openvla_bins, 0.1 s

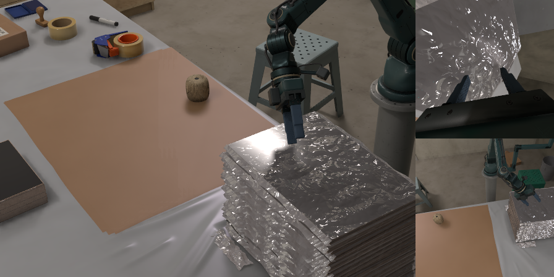R 198 -6 1562, 13 98 -15, 9 -17 -98, 68. Camera 1198, -4 -81 -58

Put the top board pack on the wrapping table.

128 129 128 127 128 128 158
